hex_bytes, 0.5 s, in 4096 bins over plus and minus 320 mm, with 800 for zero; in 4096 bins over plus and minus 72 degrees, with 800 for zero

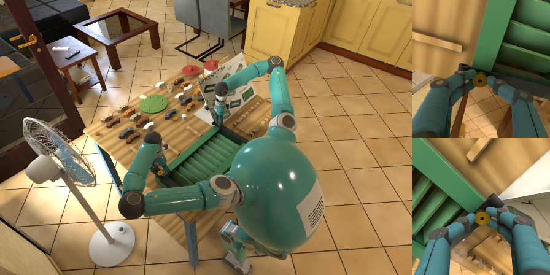R 72 1040 1056, 0 100 0, -12 0 99, 16, tips 0 -17 145, 12 16 146, -12 16 146. L -221 1041 718, 0 100 -1, 88 -1 -47, 17, tips 0 17 145, 12 -16 146, -12 -17 146. Base. Camera 1122, 0 74 67, 100 0 0

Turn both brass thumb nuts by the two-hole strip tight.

80880480580B801DC9FDE8008008008008008008008008007F57FD802808801DCCFC3800800800800800800800800800800800800
